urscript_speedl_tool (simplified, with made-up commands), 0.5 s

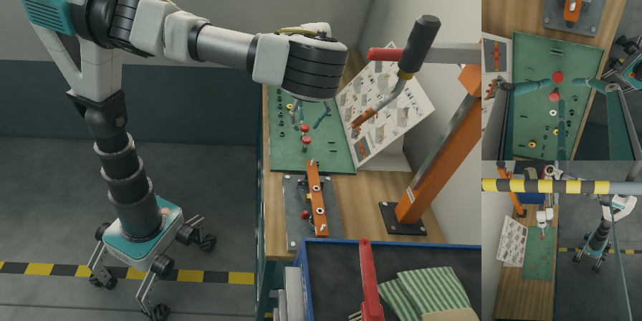R 226 680 821, 6 100 -3, -93 7 37, 52, tips 0 -32 200, 28 16 199, -28 16 200. Base. Camera 1583, 1 72 69, 100 -2 0

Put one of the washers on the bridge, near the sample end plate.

speedl(in_tool([-0.210, 0.064, 0.067, -0.09, 0.01, 0.25]), a=5)
rq_move(180)
set_thumb([0.000, 0.000, 0.000])
set_index([0.000, 0.000, 0.000])
set_middle([0.000, 0.000, 0.000])
set_base([0.000, 0.000, 0.000])
